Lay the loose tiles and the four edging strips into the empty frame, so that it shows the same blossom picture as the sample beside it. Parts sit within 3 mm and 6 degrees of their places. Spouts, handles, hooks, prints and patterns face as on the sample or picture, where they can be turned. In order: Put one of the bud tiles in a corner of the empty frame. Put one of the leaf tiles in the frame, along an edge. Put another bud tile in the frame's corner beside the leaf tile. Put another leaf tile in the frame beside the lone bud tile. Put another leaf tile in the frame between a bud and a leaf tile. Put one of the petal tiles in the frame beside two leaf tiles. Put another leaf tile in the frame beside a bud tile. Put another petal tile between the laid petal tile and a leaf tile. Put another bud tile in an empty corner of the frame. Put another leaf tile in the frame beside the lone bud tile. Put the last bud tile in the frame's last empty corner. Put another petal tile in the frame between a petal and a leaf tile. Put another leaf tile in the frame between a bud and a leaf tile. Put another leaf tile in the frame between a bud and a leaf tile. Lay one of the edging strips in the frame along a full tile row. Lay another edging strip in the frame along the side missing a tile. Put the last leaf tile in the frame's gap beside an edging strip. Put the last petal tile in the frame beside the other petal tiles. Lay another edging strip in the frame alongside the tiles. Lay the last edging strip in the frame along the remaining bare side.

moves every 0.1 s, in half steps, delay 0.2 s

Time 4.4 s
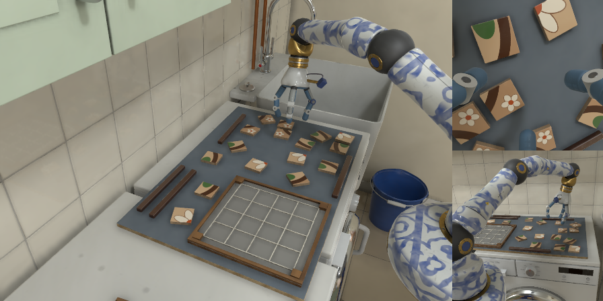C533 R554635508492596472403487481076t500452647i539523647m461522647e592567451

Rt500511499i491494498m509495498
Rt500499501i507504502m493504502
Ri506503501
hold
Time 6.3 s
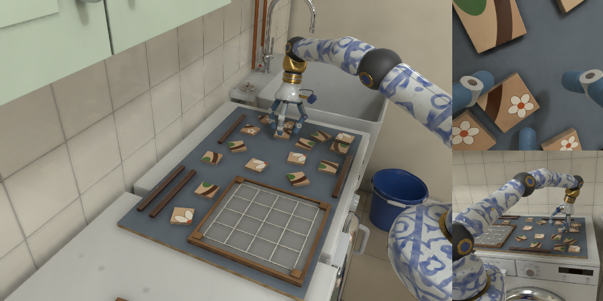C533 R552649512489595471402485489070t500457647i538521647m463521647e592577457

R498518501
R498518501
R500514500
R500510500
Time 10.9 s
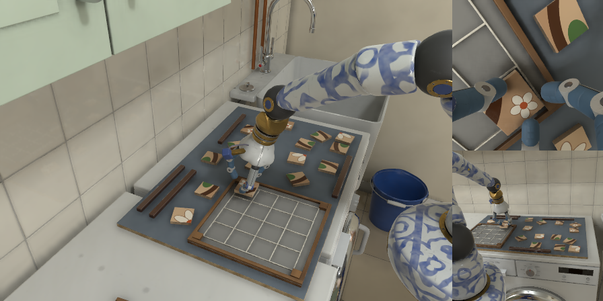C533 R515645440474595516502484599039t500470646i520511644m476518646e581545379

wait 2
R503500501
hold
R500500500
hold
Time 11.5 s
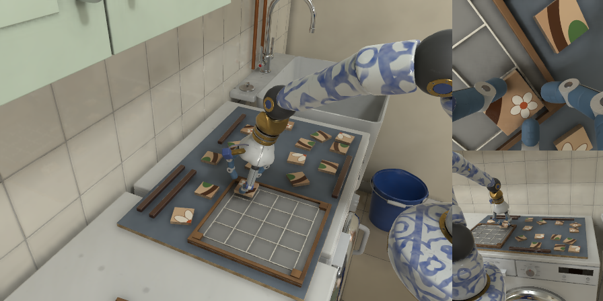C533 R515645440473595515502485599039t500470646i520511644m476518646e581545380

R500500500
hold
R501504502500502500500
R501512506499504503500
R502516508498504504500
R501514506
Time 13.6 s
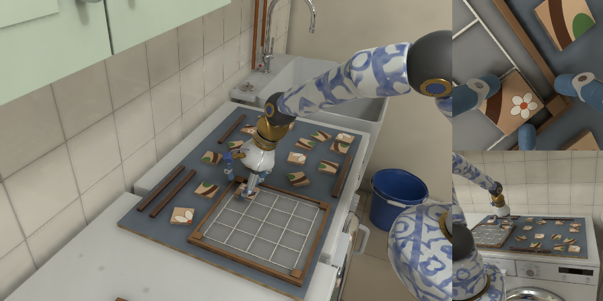C533 R515650441472595515504486599057t500463647i532518646m468518646e580546382

R500476500
R499470503m500501500
R488470519
R474470539500498500500
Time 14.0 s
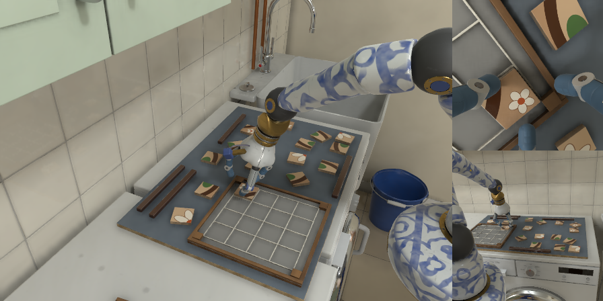C533 R515646441472595515505486599057t500463647i532518646m468518646e581545381

R459476567500494500500e466530540
R446482589501490497500
R437492604501490497500
R435500609502490499500
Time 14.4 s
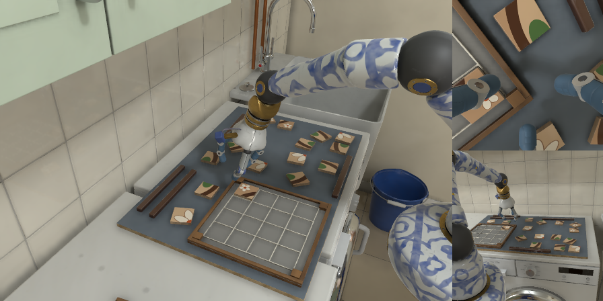C533 R509640452472595514502486599057t500463647i532518646m468519646e578547386

R440512605501490502500
R444524593501490502500
R460540569501492502500
R473548544
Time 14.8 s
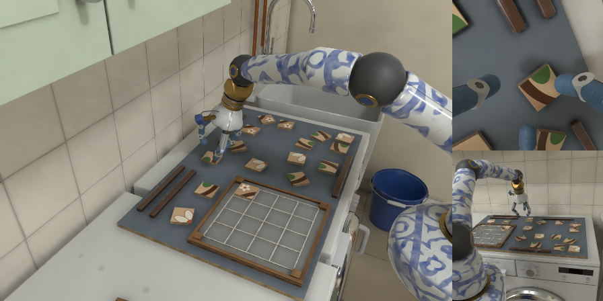C533 R496641474473596513494485599057t500463647i532518646m468519646e568562405

R486532520501498502500
R495512508
hold
hold
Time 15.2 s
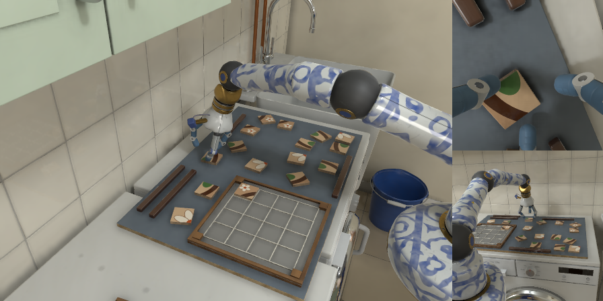C533 R491649482474596512491485598057t500463647i532518646m468519646e565575418

R500504500499498503500
R498510501
R498512501501498502500
R498510501
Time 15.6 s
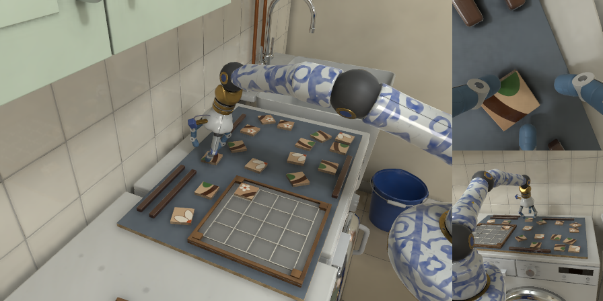C533 R491649482472595512491485598057t500463647i532518646m468519646e565575418

hold
hold
Rt500503500i498499500m502499500
Rt500509500i493496500m507496500
R500500500t500503500i499500500m501499500
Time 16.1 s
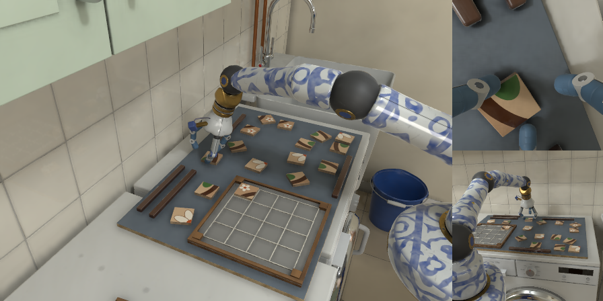C533 R491651482472595512490484598057t500463647i532518646m468519646e565576418

Rt500504499i494497499m506496499
Rt500506498i492496498m508495498
hold
hold
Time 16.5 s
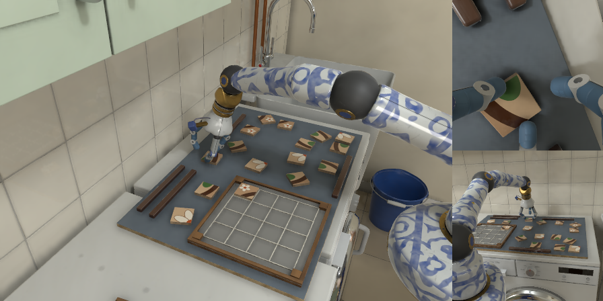C533 R491651482472595512490484598048t500469646i528516646m472517646e565576418

hold
hold
hold
R500496500
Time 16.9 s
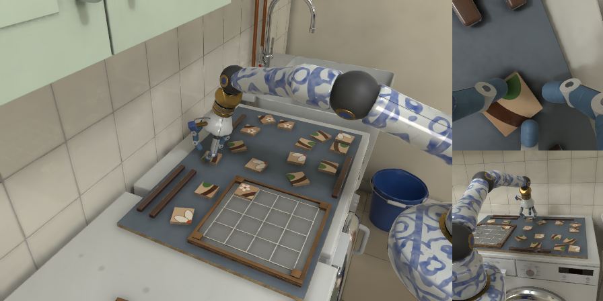C533 R491651482472595512490484598040t500471646i520512645m474518646e565576418

R500490500
R500484500
R503480498
R514472484
R528468465498502501500e510448452
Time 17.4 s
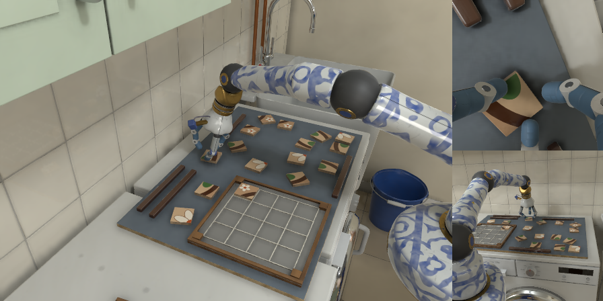C533 R491649482472595512490484598040t500470646i520512645m475518646e565575418

R548470436500504500500
R563480415500504500500
R574488401500504500500
R580496397499504498500
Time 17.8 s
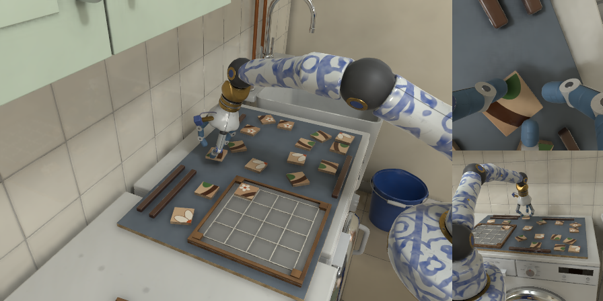C533 R496644475471595513492484598040t500470646i520512645m475518646e567564408

R582500396501506497500e557432416
R579500396501506497500e562440420
R579500396499506498500e568444431
R581500395499504498500e575448438
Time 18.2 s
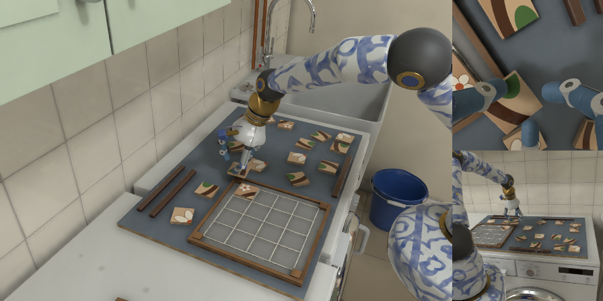C533 R512643453470595514495484599040t500470646i520512645m475518646e578546390

R581500395499504498500
R579500396499506498500
R571506405499506498500
R563512415
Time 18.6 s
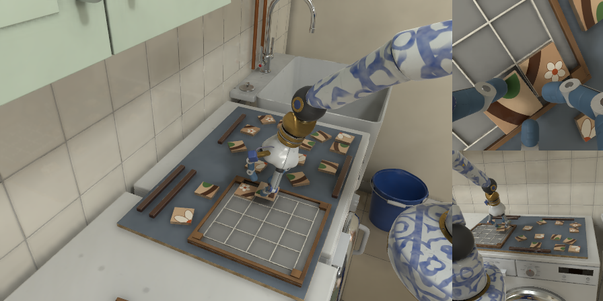C533 R529643431470594515498484599040t500470646i520512645m475518646e595534377

R548516436501502497500
R532518460499502498500
R515512482500502500500
R504504495
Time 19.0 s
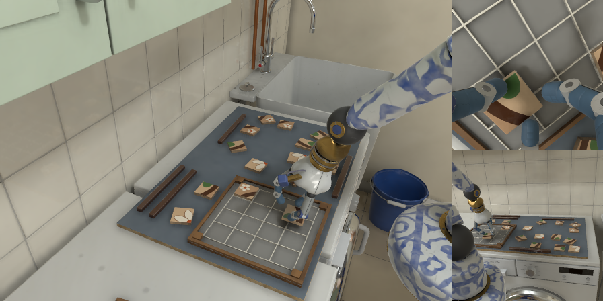C533 R542645413471594516501484599039t500470646i520512645m475518646e608529369

R500500500499500498500
hold
hold
R498506504497504495500
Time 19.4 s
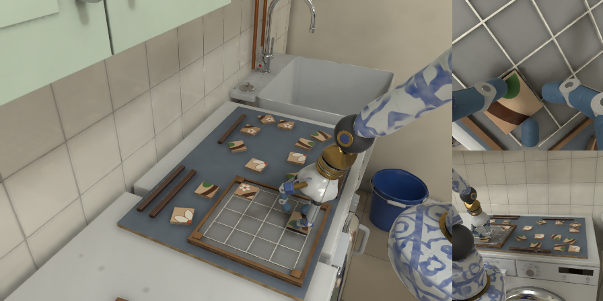C533 R544647410471595516502484599039t500470646i520512645m475518646e609529369

R496512505494506490500
R498514504492504491500
R499510503495502496500
R501506502
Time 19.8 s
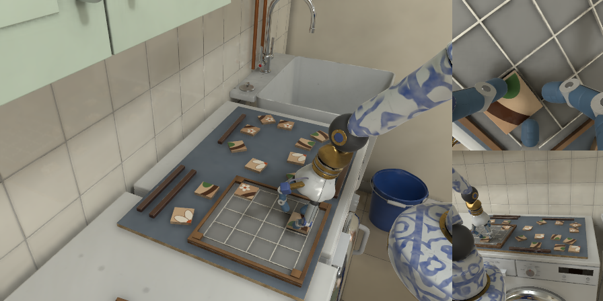C533 R544648411476596514504487599039t500470646i520512645m475518646e606531368

R500504500
Rt500502499i503501500m501496498
Rt500497500i508504502m497498500
Rt500494500i511506502m493500500
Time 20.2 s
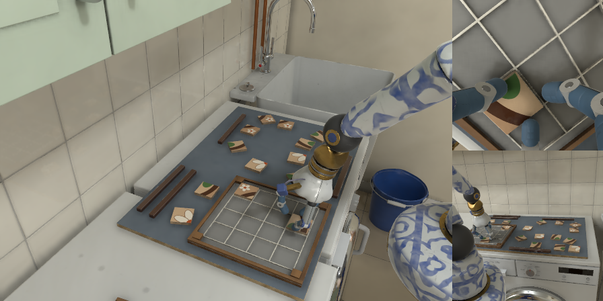C533 R544650411477597512504489599039t500470646i520512645m476518646e604531368

Rt500493501m493501501
Rt500494501
Rt500498500
hold
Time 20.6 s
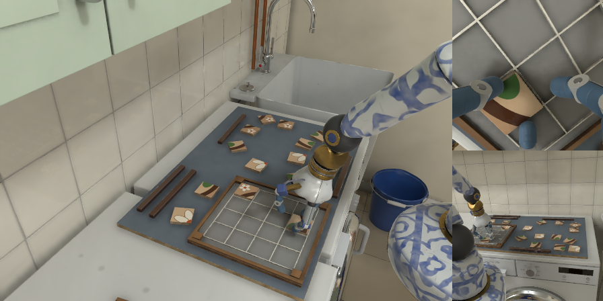C533 R544650411477597512504489599052t500465646i529517646m471517646e604532368

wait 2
R500494500
R500488500
R500478500
R500470504i501501500e517496490
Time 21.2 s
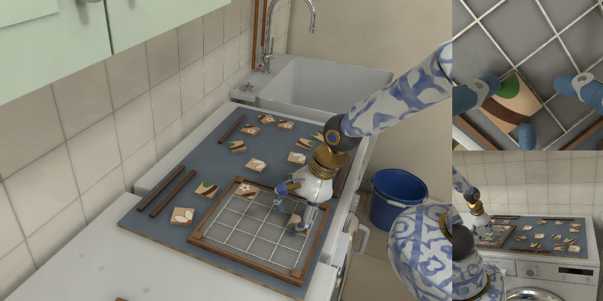C533 R544649411477597512504489599056t500463646i531518647m468518647e604531368

R502468522e513494502
R503470547500498500500
R506476583
R508482610502496499500
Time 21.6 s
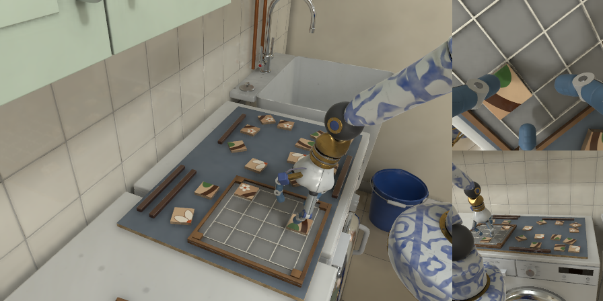C533 R544643414477597512504489599057t500463646i532518647m468518647e607530368

R509488626503494501500
R511496634503494501500
R510500636503494501500e454516570
R509500637501496502500e452522571
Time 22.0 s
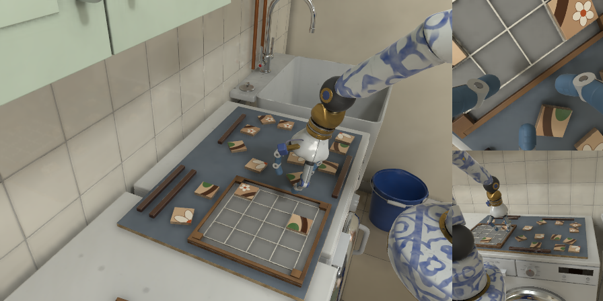C533 R546640438477597511501488599057t500463646i532519647m468518647e603529380

R510500636502496503500e455526576
R513500637502494503500
R512500635503494501500
R509500635503496501500
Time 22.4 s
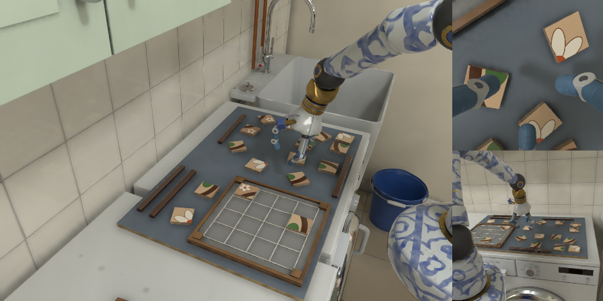C533 R548640467475596511497488599057t500463646i532519647m468518647e594533396

R509500635502496503500
R510498636502494503500e481554596
R510498636504494502500e486562597
R509502635504494502500e496566601
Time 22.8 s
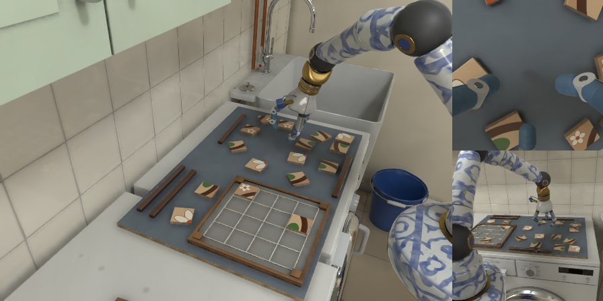C533 R551640495474596511493487599057t500463646i532519647m468518647e587542415

R509512623502496503500e505568597
R508524610502496503500e511572592
R505538581
R502544550
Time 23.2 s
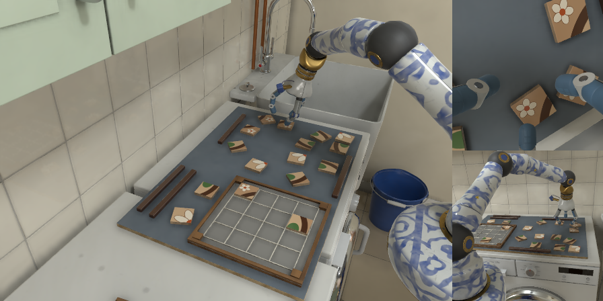C533 R553641523473596510489486598057t500463646i532519647m468518647e586557437

R500530523
R500512507
hold
hold
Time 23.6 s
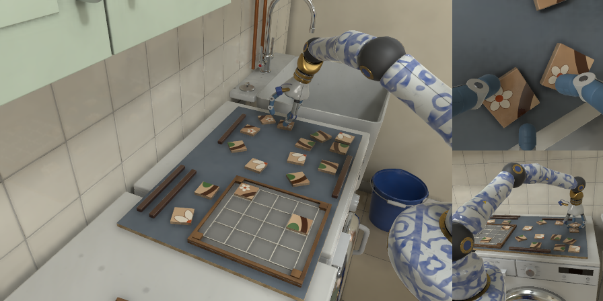C533 R554648532472596511488486598057t500463646i532519647m468518647e588568448

hold
hold
R497498499
hold
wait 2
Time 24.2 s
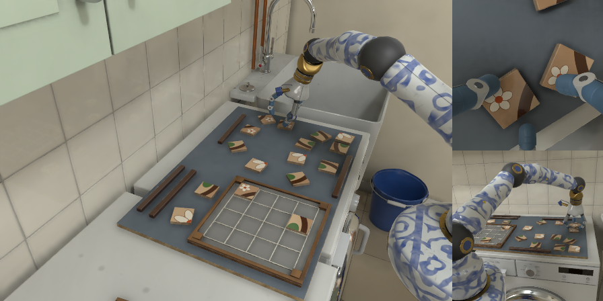C533 R554648532472595511488485598057t500463646i532519647m468518647e587568448

R500506500500498500500
R501512502
R501512502
R500510500t500502500i498499500m503499500
Rt500508500i493496500m507496500
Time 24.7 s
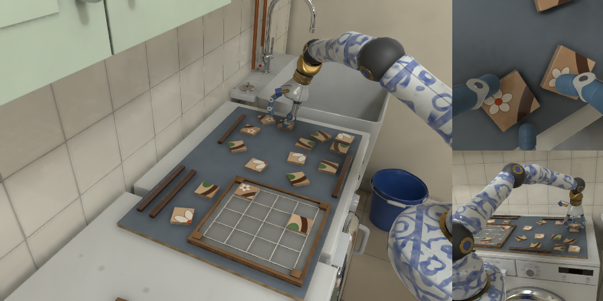C533 R554650532472595511487485598057t500463646i532519647m468518647e587568449

R500504500t500501500i498499500m502499500
Rt500504499i494496498m506496498
Rt500506499i492496498m508495498
Rt500506499m508495498
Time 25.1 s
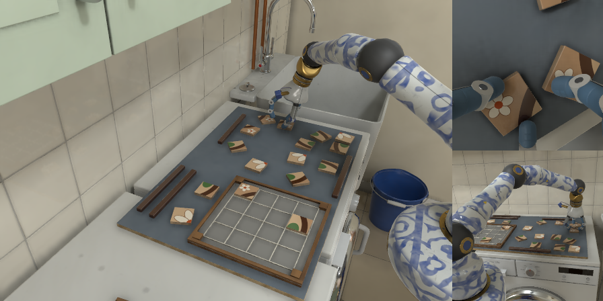C533 R554651532472595511487485598048t500468646i528516647m472516647e587569449

hold
R500500500
Ri500499500
hold
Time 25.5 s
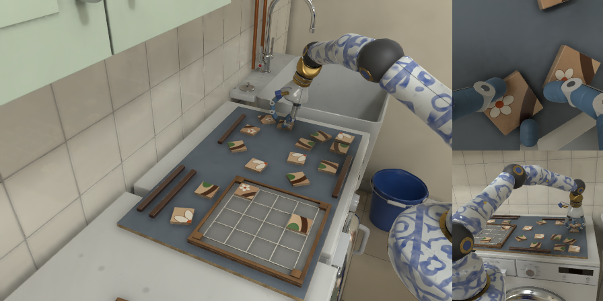C533 R554651532472595511487485598041t500470646i521513645m475517646e587569449

R500496500
R500490500
R500484500
R501478497
R499472479500492500500
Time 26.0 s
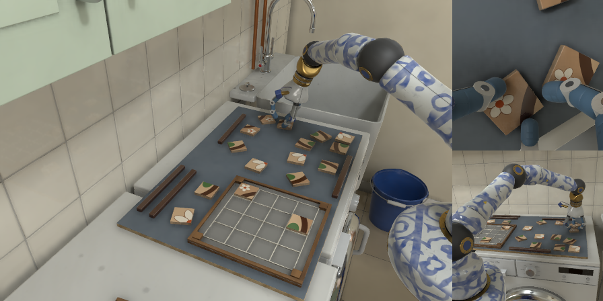C533 R554651532472595511487485598040t500469646i521512645m476517646e587569449

R501468455500484500500
R501472425500472500500
R501480401500464500500
R499488383499458498500e504436434
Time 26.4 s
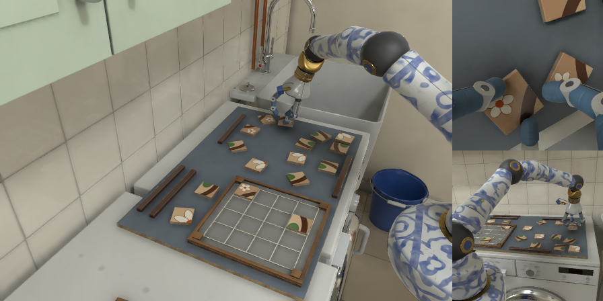C533 R554645528471595509482485597040t500469646i521512645m476517646e588563445

R499494374499454498500e507442435
R499498372497452499500e514446438
R500500373496452498500
R499500374498452497500
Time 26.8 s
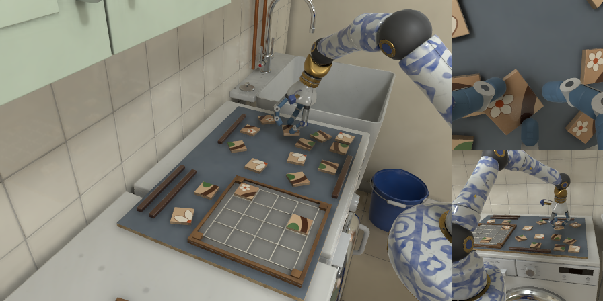C533 R553642504470595501454484588040t500469646i521512645m476517646e589549431

R498500373498452497500
R500500373499454498500
R499500372497452499500
R498498373496452498500
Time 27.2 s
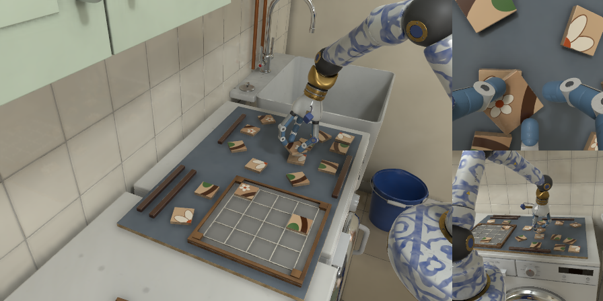C533 R553642477472595490427485567040t500469646i521512645m476517646e594538419

R498498373498452497500
R498500373499454498500e522478452
R498500373499454498500
R498504384499456498500
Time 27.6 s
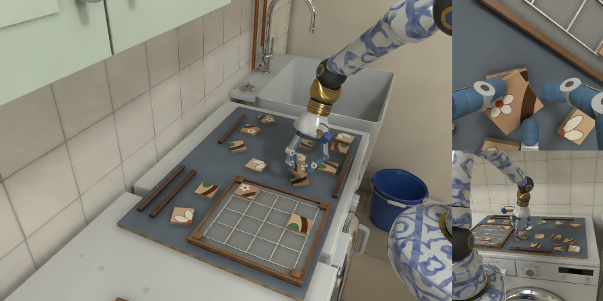C533 R552642450478596481409486538040t500469646i521512645m476517646e601531409

R499510398497462499500
R500516423497472499500
R499518449499482498500
R500512477499490498500
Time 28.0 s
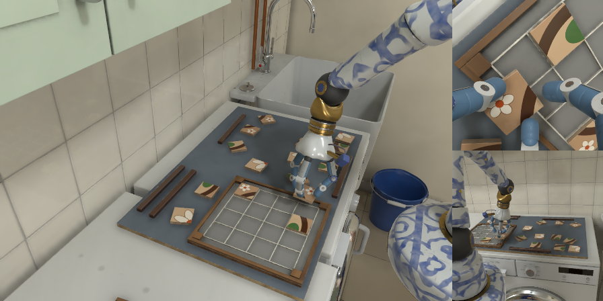C533 R552644425485596475401487508040t500469646i521512645m476517646e605528401

hold
hold
hold
R497506502498504501500
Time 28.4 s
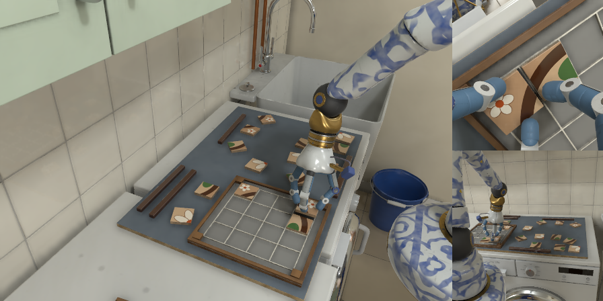C533 R552646418488596473401488499040t500469646i521512645m476517646e604528399

R492514502497506502500
R494514501497504502500
R497510502
R500506500498502501500
